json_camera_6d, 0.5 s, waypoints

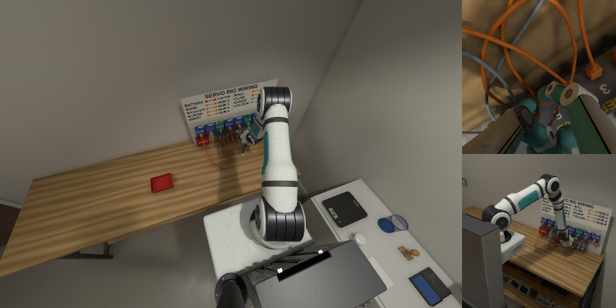R 90 -120 1162, -22 -9 97, -25 -96 -14, 35, tips 0 28 100, 12 -4 146, 16 19 107, -16 17 107, -11 -3 147. Camera 950, 0 -56 -83
{"arm": {"position": [0.090, -0.120, 1.162], "rotation": [-0.945, 0.269, -0.187, -0.246, -0.959, -0.140], "gripper": 0.035, "thumb": [0.000, 0.028, 0.100], "index": [0.012, -0.004, 0.146], "middle": [0.016, 0.019, 0.107], "ring": [-0.016, 0.017, 0.107], "little": [-0.011, -0.003, 0.147]}}

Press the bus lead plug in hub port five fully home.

{"arm": {"position": [0.086, -0.127, 1.171], "rotation": [-0.944, 0.271, -0.186, -0.248, -0.959, -0.139], "gripper": 0.035, "thumb": [0.000, 0.028, 0.100], "index": [0.010, -0.003, 0.146], "middle": [0.016, 0.020, 0.107], "ring": [-0.015, 0.019, 0.107], "little": [-0.009, -0.003, 0.147]}}
